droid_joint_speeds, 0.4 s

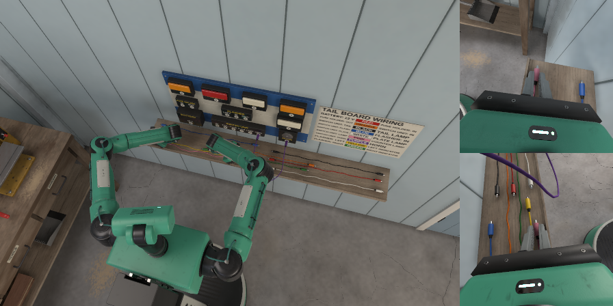R joints 90 5 -122 69 -99 101 -25, 653 -140 25, 1 -71 -71, -100 -1 -1, 11. L joints 85 34 -112 81 -120 100 -38, 655 377 24, 0 71 -70, 100 1 0, 10. Torso joints 568. Base. Camera -94 -419 1713, 41 19 -89, 28 -96 -8

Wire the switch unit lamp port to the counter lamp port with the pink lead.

[0.40, 0.12, 0.08, 0.71, -0.07, 0.06, -0.12, 1.00, 0.34, 0.20, -0.01, 0.75, -0.10, 0.11, -0.21, 1.00, 0.000, 0.000, 0.000, 0.000]
